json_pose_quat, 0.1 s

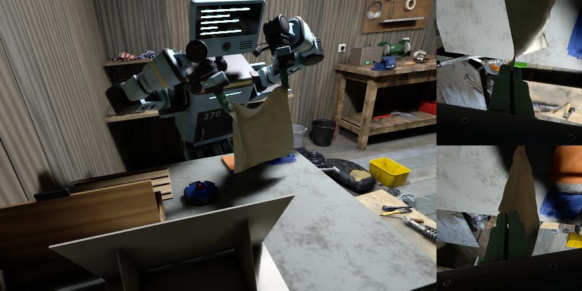R 501 -163 302, 26 33 -91, -96 4 -26, 2. L 535 57 351, 41 -9 -91, -79 46 -40, 2. Base. Camera 1261 -553 558, -83 38 -42, 44 89 -7
{"right": {"position": [0.501, -0.163, 0.302], "rotation": [0.213, -0.693, 0.688, 0.024], "gripper": 0.002}, "left": {"position": [0.535, 0.057, 0.351], "rotation": [0.157, -0.500, 0.839, -0.148], "gripper": 0.002}, "base": [0.000, 0.000, 0.000]}

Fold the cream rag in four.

{"right": {"position": [0.502, -0.163, 0.308], "rotation": [0.205, -0.699, 0.685, -0.003], "gripper": 0.000}, "left": {"position": [0.529, 0.062, 0.345], "rotation": [0.143, -0.548, 0.812, -0.142], "gripper": 0.000}}
